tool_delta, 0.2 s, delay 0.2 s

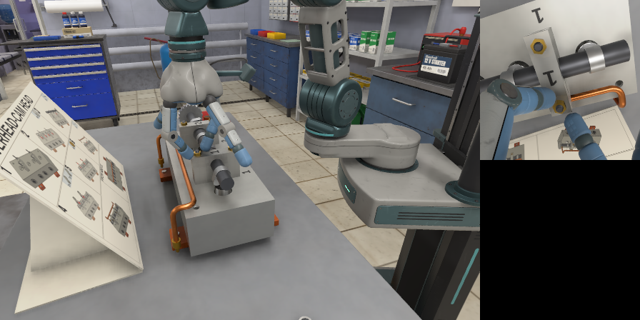R -88 237 508, -1 100 0, -69 0 -73, 21, tips 0 -20 157, 124 0 139, 0 20 158, -124 0 138. Base. Camera 413, -1 47 88, 100 3 0

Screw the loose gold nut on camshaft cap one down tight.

R500500490500500501499t500500500i500500500m500501500r500500500 B500500500
